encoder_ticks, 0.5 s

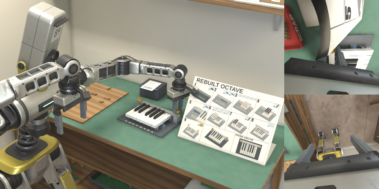R joints 139 35 -99 106 -46 98 -109, 322 -113 341, 0 0 -100, 0 -100 0, 110. L joints 55 80 -51 71 83 -92 -33, 388 590 77, 0 0 -100, -36 -93 0, 23. Torso joints 410. Base. Camera 1098 -967 1033, -45 77 -46, 86 52 2
3634,2446,924,3258,1527,3163,813,110,2674,2963,1466,2857,2996,997,1676,23,410,0,0,2048

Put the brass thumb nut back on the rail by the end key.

3633,2445,924,3257,1527,3163,813,110,2655,2963,1461,2850,3005,1022,1671,0,410,0,0,2048
